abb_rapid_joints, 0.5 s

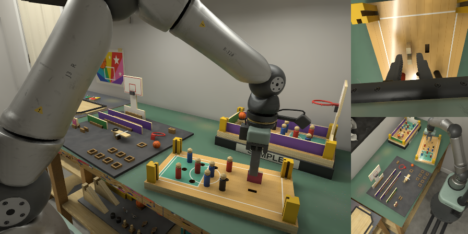R joints 19 26 -18 99 9 57 37, 474 -280 914, 0 0 -100, -97 -22 0, 26. Torso joints 427. Base. Camera -36 -403 1221, 76 56 -33, 60 -80 1
MoveAbsJ [19.3,25.8,-17.5,98.7,9.1,56.6,36.9], vmax, fine, tool0;
g_MoveTo 26.4;
Set_torso [427.0];
Set_base [0.0,0.0,0.0];

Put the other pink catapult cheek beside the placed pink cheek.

MoveAbsJ [7.5,15.0,-16.7,107.4,5.3,58.3,52.7], vmax, fine, tool0;
